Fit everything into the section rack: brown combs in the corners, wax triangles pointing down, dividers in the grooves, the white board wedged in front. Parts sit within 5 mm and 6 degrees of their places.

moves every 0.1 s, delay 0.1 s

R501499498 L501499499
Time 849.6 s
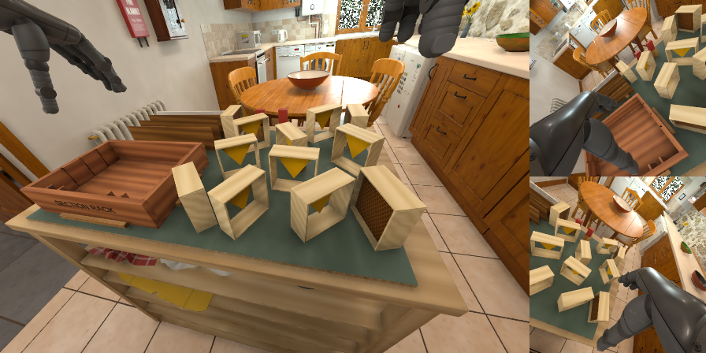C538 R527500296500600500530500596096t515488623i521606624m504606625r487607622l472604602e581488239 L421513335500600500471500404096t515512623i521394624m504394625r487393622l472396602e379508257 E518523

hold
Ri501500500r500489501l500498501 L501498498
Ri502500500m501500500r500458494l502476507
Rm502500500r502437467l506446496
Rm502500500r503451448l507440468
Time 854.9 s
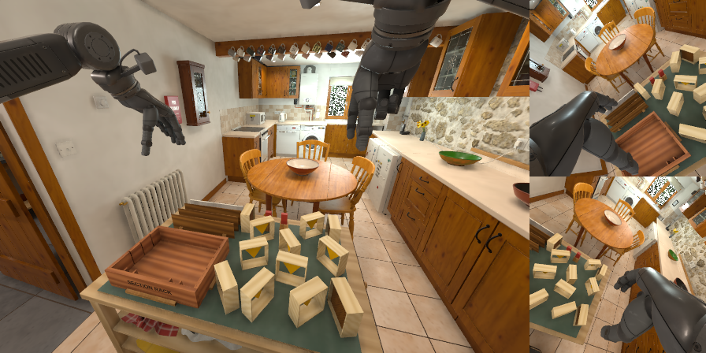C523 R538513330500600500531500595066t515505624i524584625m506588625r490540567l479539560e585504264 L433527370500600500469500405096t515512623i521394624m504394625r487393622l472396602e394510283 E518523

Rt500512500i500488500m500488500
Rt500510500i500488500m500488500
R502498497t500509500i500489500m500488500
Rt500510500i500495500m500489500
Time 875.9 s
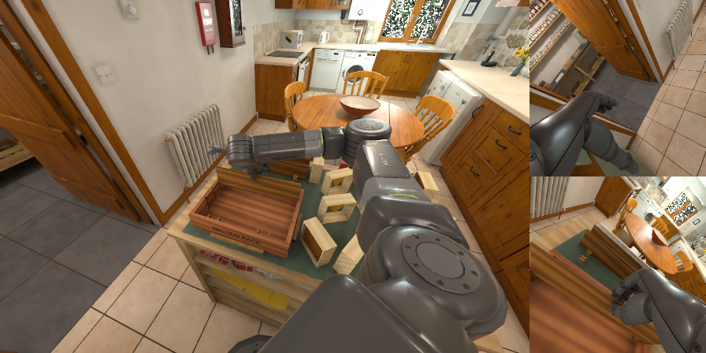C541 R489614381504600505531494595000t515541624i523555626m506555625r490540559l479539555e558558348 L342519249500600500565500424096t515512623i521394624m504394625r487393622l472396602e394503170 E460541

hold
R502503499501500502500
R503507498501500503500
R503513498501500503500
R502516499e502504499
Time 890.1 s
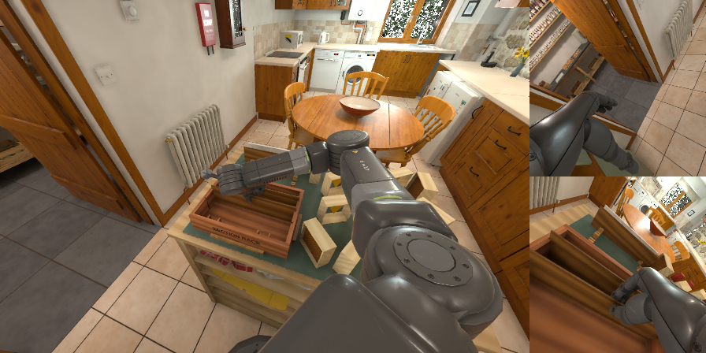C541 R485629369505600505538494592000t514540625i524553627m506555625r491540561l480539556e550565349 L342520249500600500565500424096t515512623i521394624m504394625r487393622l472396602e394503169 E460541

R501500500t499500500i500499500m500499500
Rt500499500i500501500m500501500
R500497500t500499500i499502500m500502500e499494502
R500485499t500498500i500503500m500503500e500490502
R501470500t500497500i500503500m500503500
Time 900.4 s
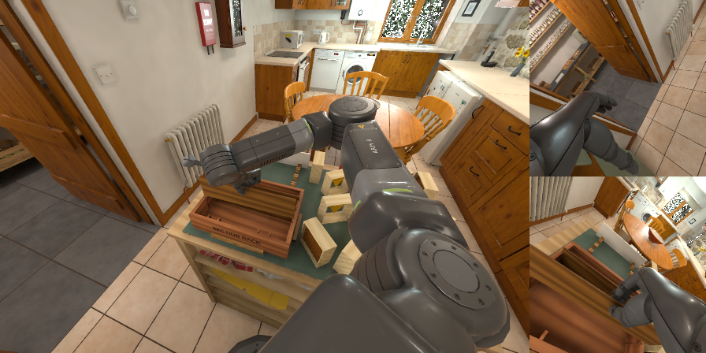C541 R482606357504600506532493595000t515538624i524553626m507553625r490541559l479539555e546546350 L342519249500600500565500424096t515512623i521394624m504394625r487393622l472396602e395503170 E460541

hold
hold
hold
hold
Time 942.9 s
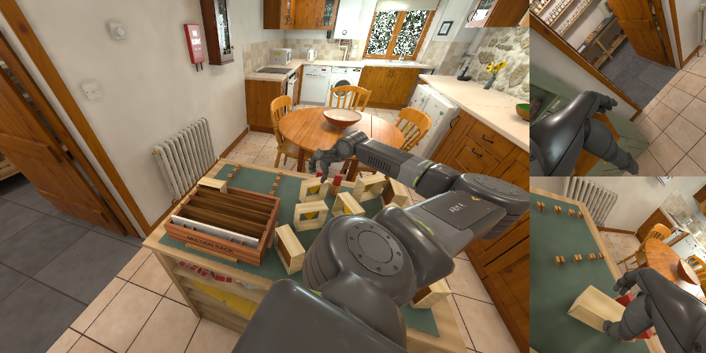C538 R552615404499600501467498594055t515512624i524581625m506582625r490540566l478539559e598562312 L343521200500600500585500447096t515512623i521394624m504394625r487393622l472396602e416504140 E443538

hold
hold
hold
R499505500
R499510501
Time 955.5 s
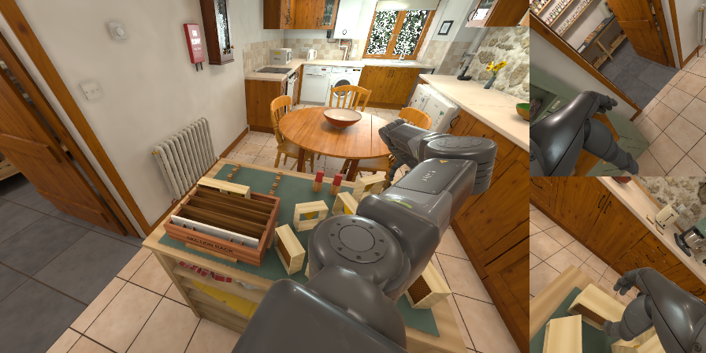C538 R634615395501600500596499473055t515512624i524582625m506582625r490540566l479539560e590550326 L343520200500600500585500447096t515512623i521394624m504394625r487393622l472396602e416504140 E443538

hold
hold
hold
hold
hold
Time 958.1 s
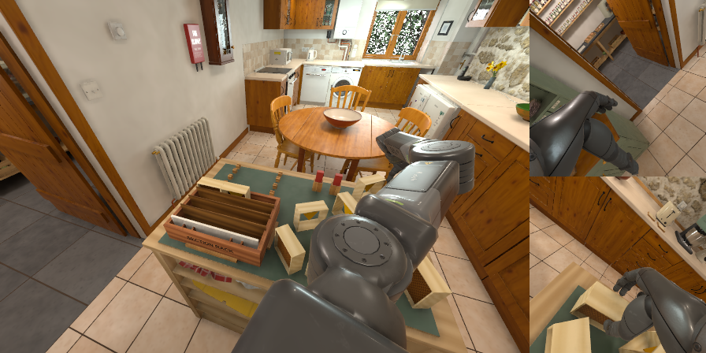C538 R635623397501600500596499473049t515515624i524578625m506578625r490540566l479539560e588554330 L343521200500600500585500447096t515512623i521394624m504394625r487393622l472396602e416504140 E443538

Rt500504500i500499500m500499500r500501500l500500499
Rt501512498i499497499m500497498r500501498l500500498
R498499500t502520496i499493499m500494497r500500497l501500497
Ri499492498m499492497r500500497
Rt501520495i499488498m499489497r500500497l501501497
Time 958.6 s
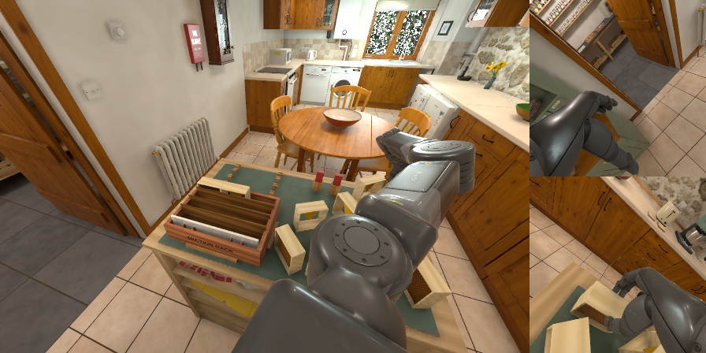C538 R635623396501600500596499473041t515519624i524576625m507576625r490540564l479539557e588554330 L343521200500600500585500447096t515512623i521394624m504394625r487393622l472396602e416504140 E443538

Rr500500497
Rr500500497l500500498
Ri499489498r499500497l500500498
hold
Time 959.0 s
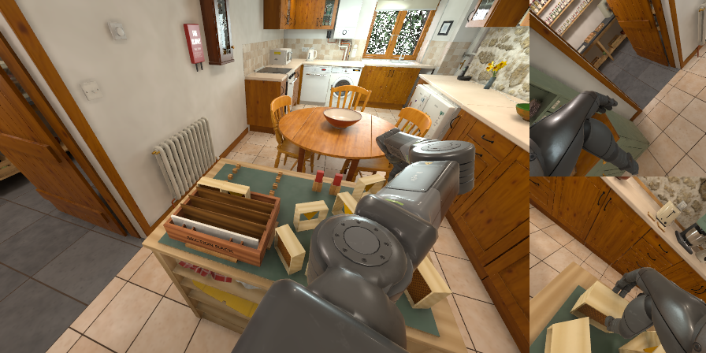C538 R635623396501600500596499473041t515519624i524575625m506575625r491540560l479540554e588554330 L343521200500600500585500447096t515512623i521394624m504394625r487393622l472396602e416504140 E443538

Rr500501497l500501498
hold
R499498499
Rr499501499l500501499
hold
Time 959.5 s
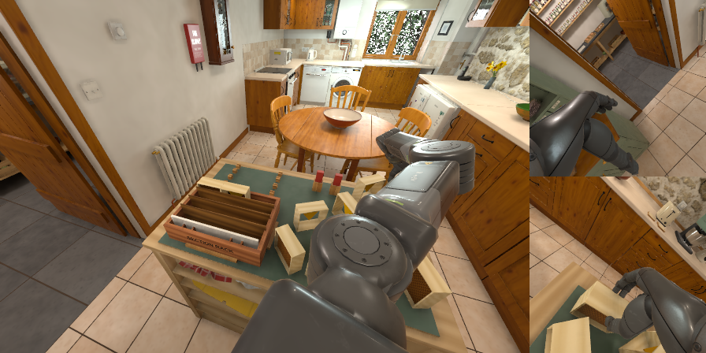C538 R635623396501600500596499473041t515519624i524575625m506575625r490542556l478542551e588554330 L343521200500600500585500447096t515512623i521394624m504394625r487393622l472396602e416504140 E443538

hold
Rr500501499l501499503
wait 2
Rl501499502
hold
Rl501499501
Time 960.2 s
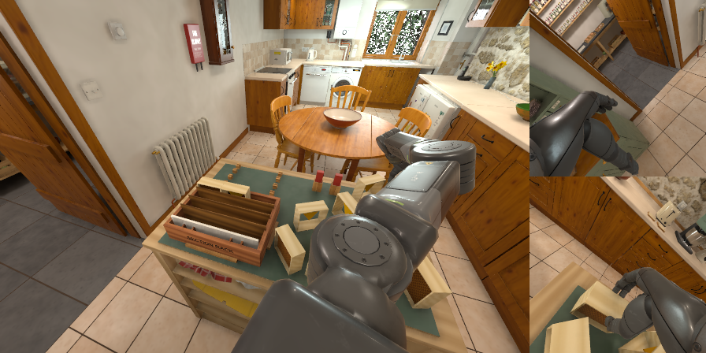C538 R635623396501600500596499473041t515519624i524575625m506575625r490542556l479540555e588553330 L343521200500600500585500447096t515512623i521394624m504394625r487393622l472396602e416504140 E443538

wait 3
R499486500
R499473500
R499456499
R498444499
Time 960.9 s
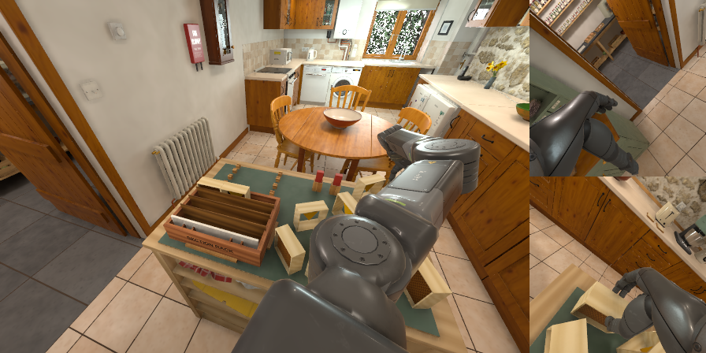C538 R635618396501600500596499473041t515519624i524575625m506575625r490542556l479540555e588552329 L343520200500600500585500447096t515512623i521394624m504394625r487393622l472396602e416504140 E443538

R498434499
R494434501500499500500
R477449510500493499500
R457467520501486498500
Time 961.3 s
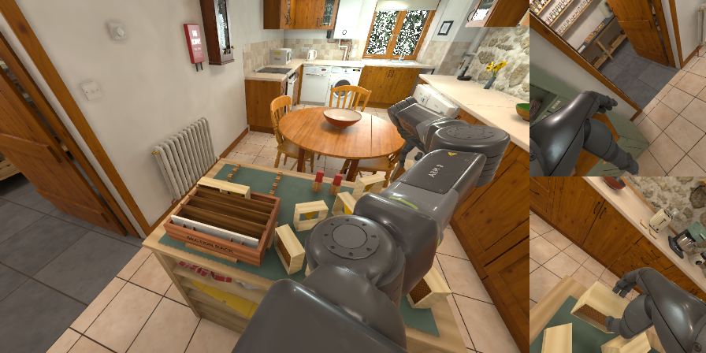C538 R633592397501600500596499474041t515519624i524575625m506575625r490542556l479540555e589541326 L343521200500600500585500447096t515512623i521394624m504394625r487393622l472396602e416504140 E443538

R441483527501482498500
R435490528501481498500
R433494526501480499500
R433495523501480499500
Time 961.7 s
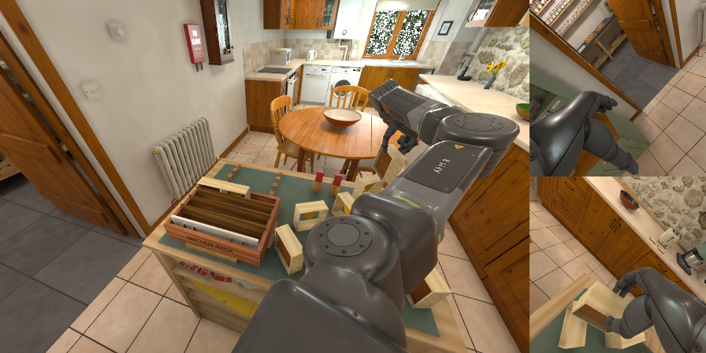C538 R614585406504600501600496494041t515519624i524575625m506575625r490542556l479540555e588539327 L343521200500600500585500447096t515512623i521394624m504394625r487393622l472396602e416504140 E443538

R433495520501480499500
R430496519501480498500
R430497516501480498500
R430498513501481498500
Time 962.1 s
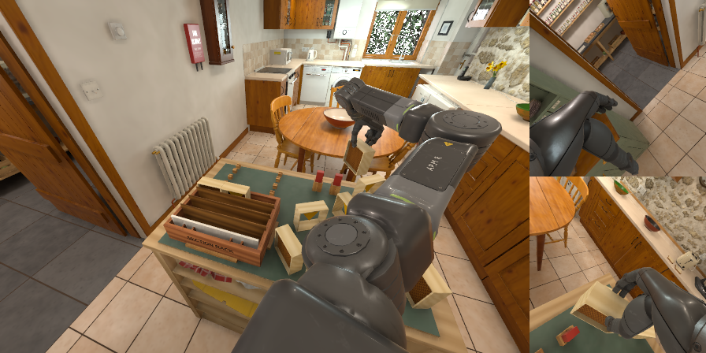C538 R584584415506600504597493525041t515519624i524575625m506575625r490542556l479540555e584540333 L343520200500600500585500447096t515512623i521394624m504394625r487393622l472396602e416504140 E443538

R429498510501481499500
R429498507500481499500
R429498504500481499500
R429499500501482499500
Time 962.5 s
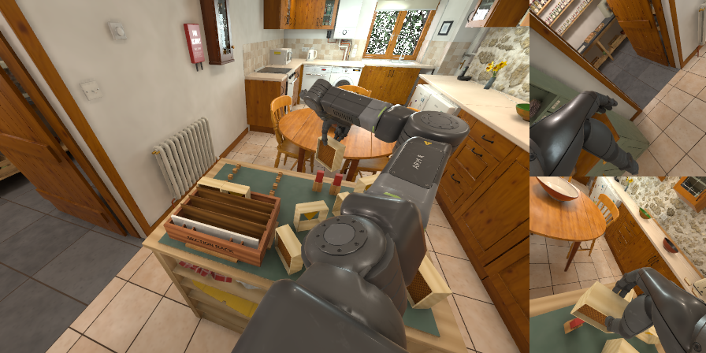C538 R560583419506600506588491547041t515519624i524575625m506575625r490542556l479540555e579543338 L343521200500600500585500447096t515512623i521394624m504394625r487393622l472396602e417504140 E443538

R429499496501483499500
R429499493501483499500
R430500490501484498500
R431500486501485499500
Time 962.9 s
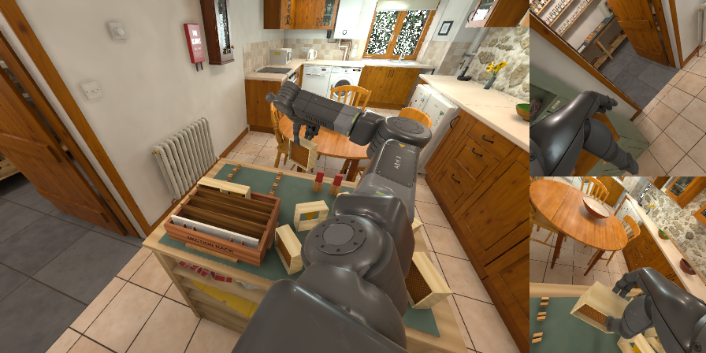C538 R532583418506599509574489567041t515519624i524575625m506575625r490542556l479540555e570549346 L343521200500600500585500447096t515512623i521394624m504394625r487393622l472396602e417504140 E443538

R431501482501486499500
R432501479501486499500
R434502476500487499500e461516516
R436502473500488499500e460511514
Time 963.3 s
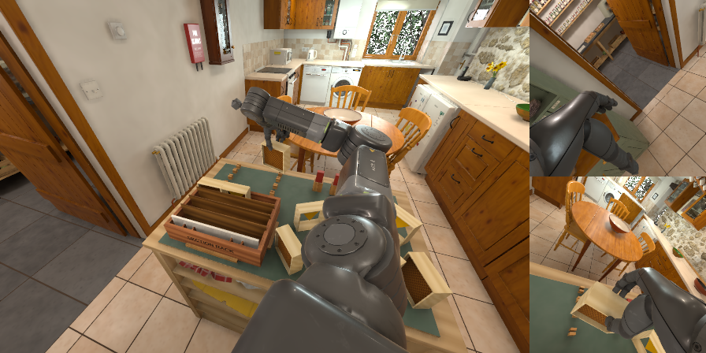C538 R501584410506599512556486581041t515519624i524575625m506575625r490542556l479540555e553559355 L343521200500600500585500447096t515512623i521394624m504394625r487393622l472396602e417504140 E443538

R440502471500489499500e462500512
R446502471500491499500e468492509
R448501469500492500500e467483508
R446503465500492500500e462479507
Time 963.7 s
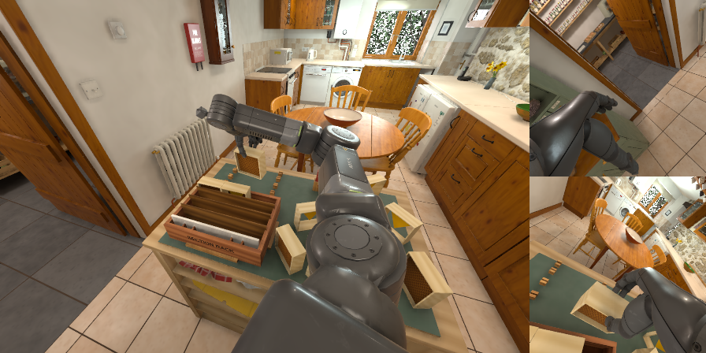C538 R478586399506599513544486589041t515519624i524575625m506575625r490542556l479540555e539557359 L343521200500600500585500447096t515512623i521394624m504394625r487393622l472396602e417504140 E443538

R443505461500492500500e456478505 Le501501500
R443505458500493499500e451478502 Le500500500
R446506456500495499500e448480498
R448507454500495500500e448482495
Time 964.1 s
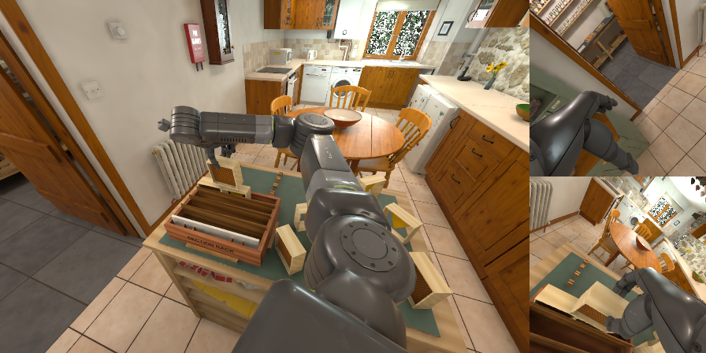C538 R455588383506599514535485593041t515519624i524575625m506575625r490542556l479540555e519548360 L343521200500600500585500447096t515512623i521394624m504394625r487393622l472396602e417504140 E443538

R451509454500496500500e447485491
R454509455500497500500e448481487
R464514462e454483485
R475514472e467486487
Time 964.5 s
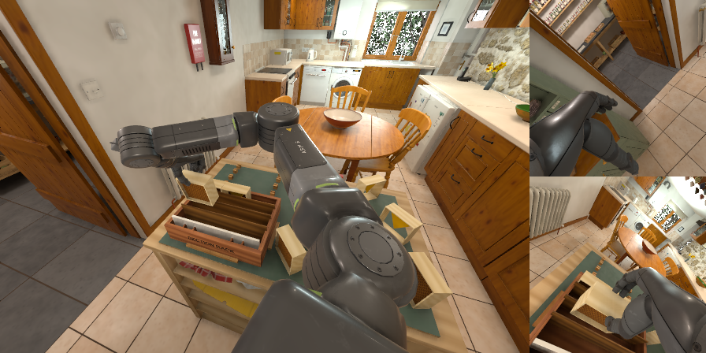C538 R438591367505599515530484594041t515519624i524575625m506575625r490542556l479540555e503543357 L343521200500600500585500447096t515512623i521394624m504394625r487393622l472396602e417504140 E443538

R487511484e482492492
R496505494
hold
hold
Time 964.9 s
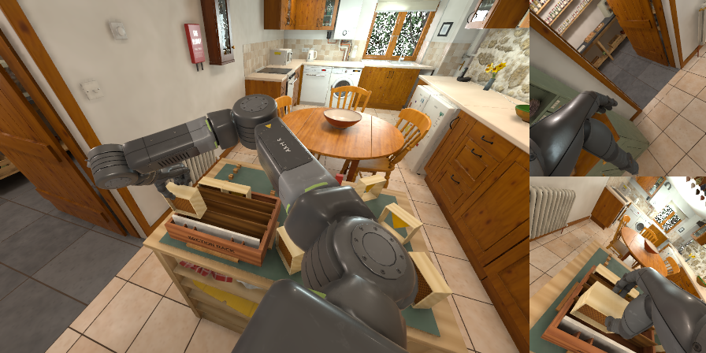C538 R431596359506599515530484594041t515519624i524575625m506575625r490542556l479540555e494539353 L343521200500600500585500447096t515512623i521394624m504394625r487393622l472396602e418504140 E443538

R502499501500499501500
R501499500
hold
hold
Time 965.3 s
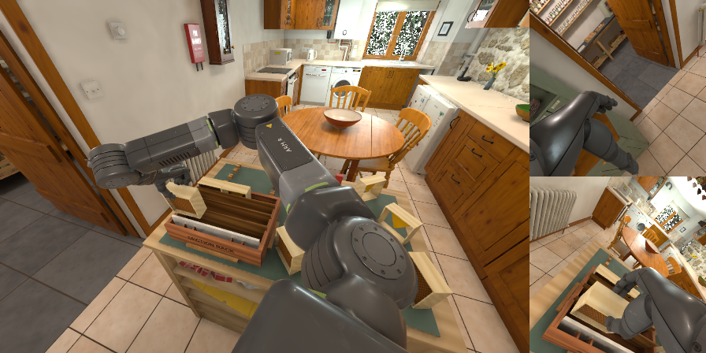C538 R431596359505599515530485594041t515519624i524575625m506575625r490542556l479540555e495539353 L343521200500600500585500447096t515512623i521394624m504394625r487393622l472396602e417504140 E443538

hold
R503499500
R504499501
hold
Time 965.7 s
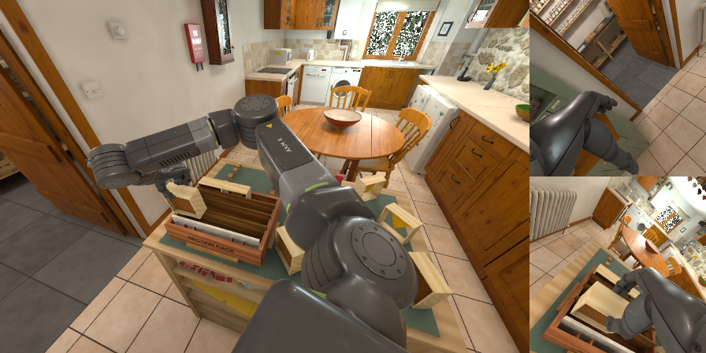C538 R431596359505599515529485594041t515519624i524575625m506575625r490542556l479540555e495539353 L343521200500600500585500447096t515512623i521394624m504394625r487393622l472396602e417504140 E443538

hold
hold
R501505501e499497499
R501511501e495495497
R500511498e494493496
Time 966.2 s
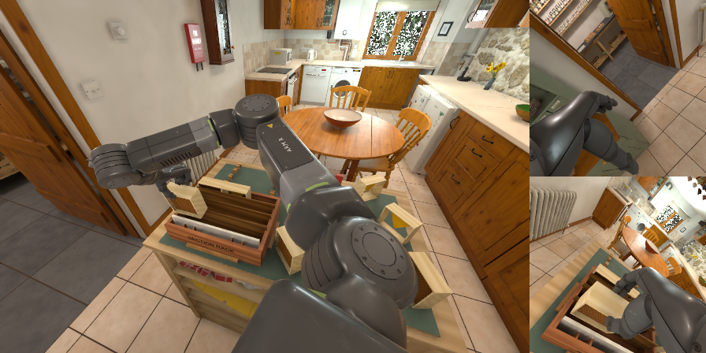C538 R431597359505599515530485594041t515519624i524575625m506575625r490542556l479540555e495539353 L343521200500600500585500447096t515512623i521394624m504394625r487393622l472396602e417504140 E443538

R500506496e494493496
R500503496500500500500e495496497
R501503499e497496498
R502503500e499498499
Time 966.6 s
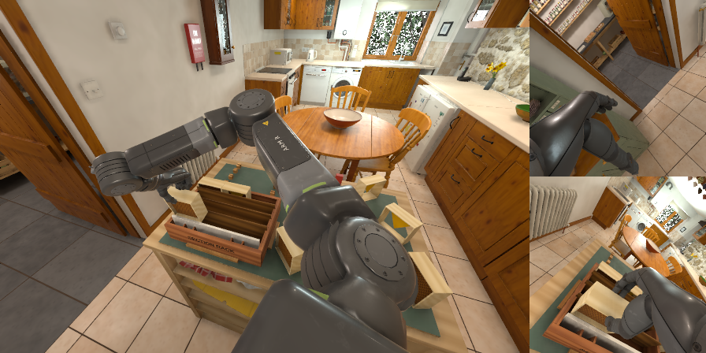C538 R431600358505599515530484594041t515519624i524575625m506575625r490542556l479540555e493537352 L343521200500600500585500447096t515512623i521394624m504394625r487393622l472396602e418504140 E443538

Re499498499
hold
hold
R501499500
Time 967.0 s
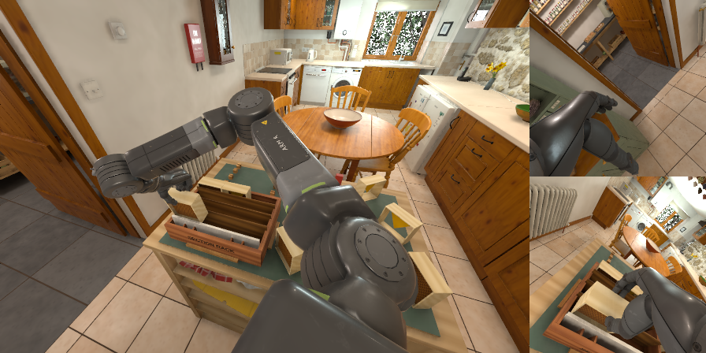C538 R431601358505599515530484594041t515519624i524575625m506575625r490542556l479540555e493536351 L343521200500600500585500447096t515512623i521394624m504394625r487393622l472396602e417504140 E443538

R502501503498500501500
R504504507495500503500
R506508511492500504500
R507511512491500504500
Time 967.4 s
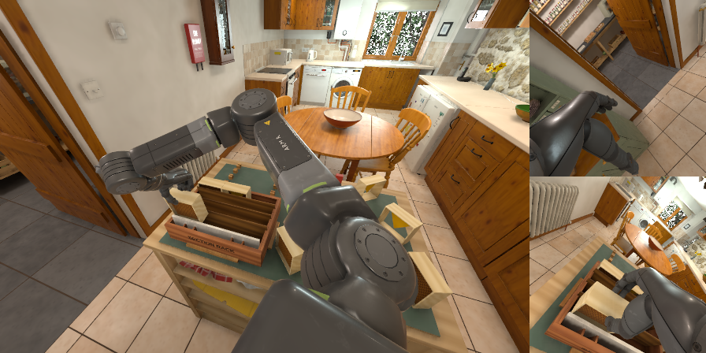C538 R432602360503599511530489595041t515519624i524575625m506575625r490542556l479540555e495537352 L343521200500600500585500447096t515512623i521394624m504394625r487393622l472396602e418504140 E443538

R505514509492500503500
R502516505
R499520502
R498525500
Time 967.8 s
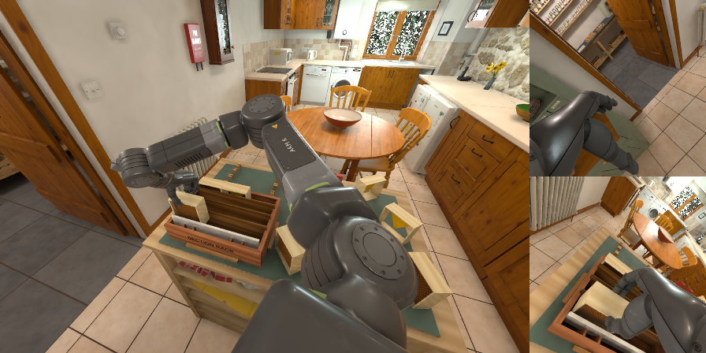C538 R432610363500600502530498595041t515519624i524575625m506575625r490542556l479540555e499541355 L343521200500600500585500447096t515512623i521394624m504394625r487393622l472396602e417504140 E443538

R499526500
R501523500e494508499
R501517500
R502511500
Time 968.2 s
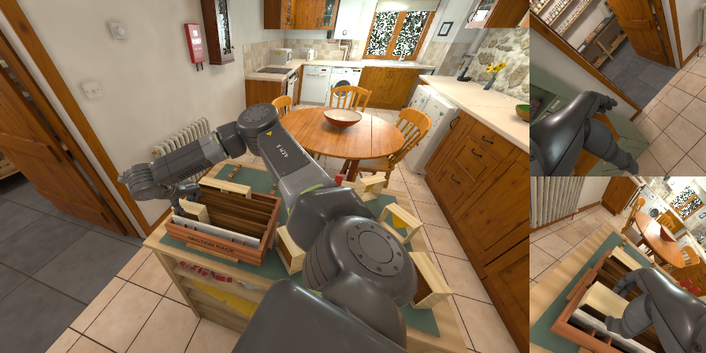C538 R432619363500600502530498595041t515519624i524575625m506575625r490542556l479540555e497545355 L343521200500600500585500447096t515512623i521394624m504394625r487393622l472396602e418504140 E443538

R502506500
hold
R501500500
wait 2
R501501500t501510498i500495499m500495499l500499501
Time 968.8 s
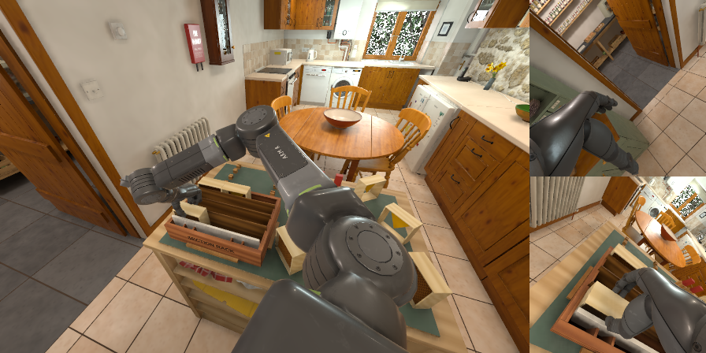C538 R432622363500600502530498595042t515518624i524575625m506575625r490542556l479539555e496546355 L343521200500600500585500447096t515512623i521394624m504394625r487393622l472396602e417504140 E443538

Rt501500500i500499500m500499500l500500501
Rt500499500i500501500m500501500l500501500
R501498500t500499500i500502500m500502500l500501499
R501486500t500499500i500502500m500502500
R504473501t500498500i500503500m500503500
R520468510500498500500t500495500i500505500m500505500r500499504l501500502
R539471520500496500500m500504500
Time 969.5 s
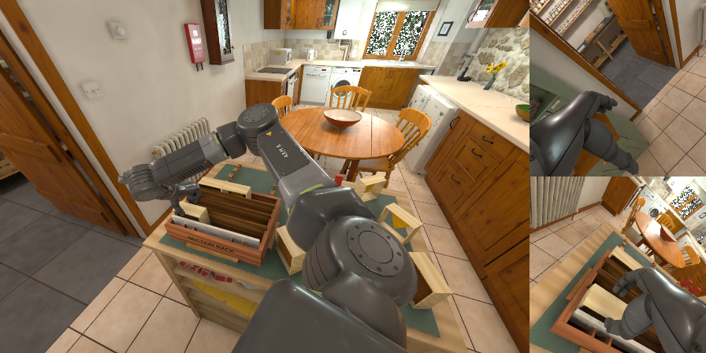C538 R433615363500600502530498595048t515515624i524578625m506579625r490542556l478540555e501543356 L343521200501600500585500447096t515512623i521394624m504394625r487393622l472396602e418504140 E443538

R554478527500495500500r500498507e565491512
R561485529500494500500r500500504l500500502e572497508
R563490529500493500500r500500504e574503502
R563492528500493499500r500500502l500500502
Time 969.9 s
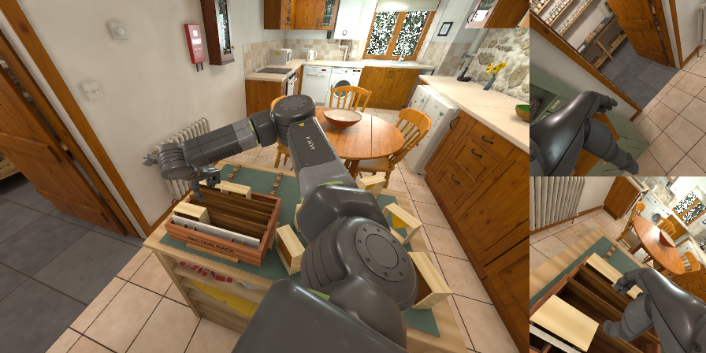C538 R450608372499600502524498597055t515512624i524582625m506582625r490541562l479540557e520541359 L343521200500600500585500447096t515512623i521394624m504394625r487393622l472396602e417504140 E443538

R562492525500494500500r500500502
R563494524500494500500r500500502
R563496524500494500500l501499501
R564496523500493499500r500499501
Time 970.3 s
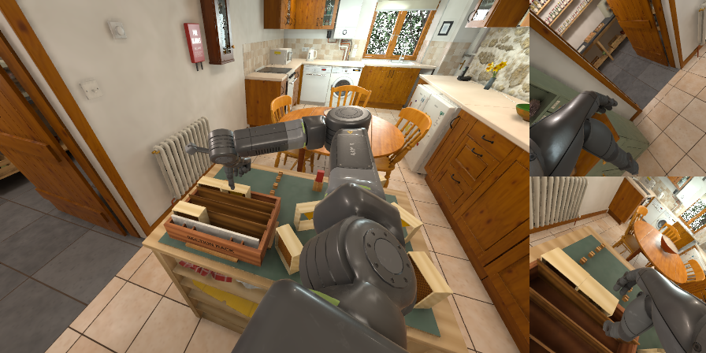C538 R478604384499600502513498599055t515512624i524582625m506582625r490541565l478540559e558551353 L343520200500600500585500447096t515512623i521394624m504394625r487393622l472396602e417504140 E443538

R564497521500493499500
R565497520500493499500
R565498520500494500500
R566499519500494500500e540531456
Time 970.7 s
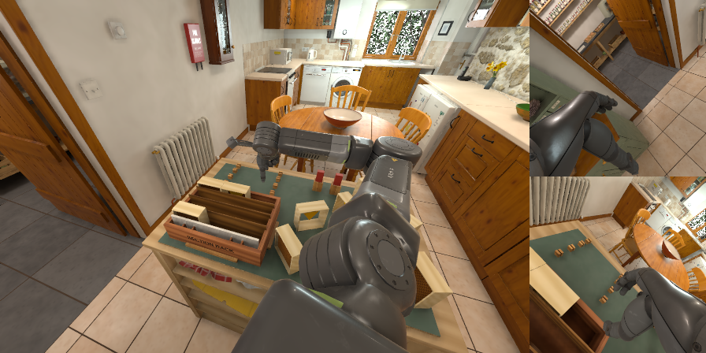C538 R500603392499600502505498600055t515512624i524582625m506582625r490540566l479539560e575561342 L343520200500600500585500447096t515512623i521394624m504394625r487393622l472396602e417504140 E443538

R565500516500493499500e531529458
R564500515500493499500
R565500514500493499500
R566500513500493499500
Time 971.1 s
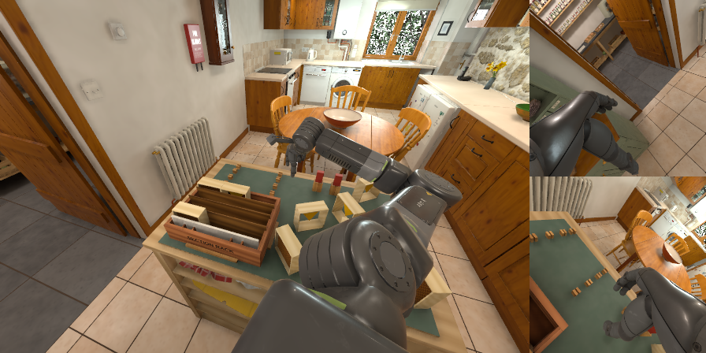C538 R527604399499600501496499600055t515512624i524582625m506582625r490540566l479539560e588573326 L343521200500600500585500447096t515512623i521394624m504394625r487393622l472396602e417504140 E443538

R566501512501493500500e514512470
R565502511501493500500e510511475
R566503510500494499500e507508481
R566503508500494499500e506503485
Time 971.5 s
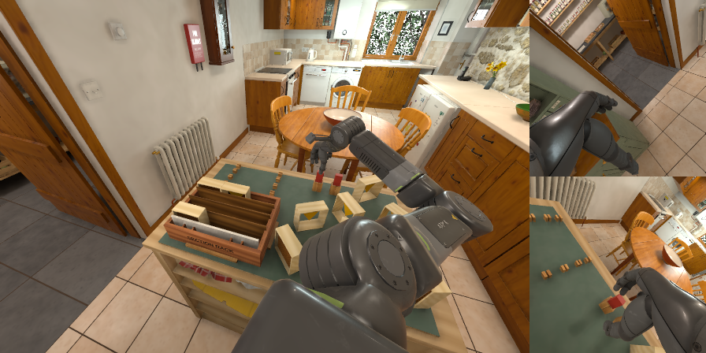C538 R554604405499600502486498599055t515512624i524582625m506582625r490540566l479539560e594577314 L343521200500600500585500447096t515512623i521394624m504394625r487393622l472396602e416504140 E443538

R566504507500493499500e504502490
R566505506500493499500e502500495
R566506504500493499500e500499500
R565508503501493499500e499497505
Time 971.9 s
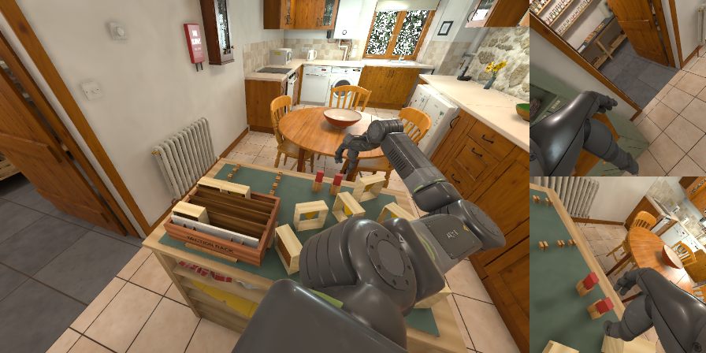C538 R581606408499600501478499597055t515512624i524582625m506582625r490540566l479539560e596578310 L343520200500600500585500447096t515512623i521394624m504394625r487393622l472396602e416504140 E443538

R562511502501494499500e497496510
R556513501500495499500e495494515
R542515500500496499500
R528516499500497499500
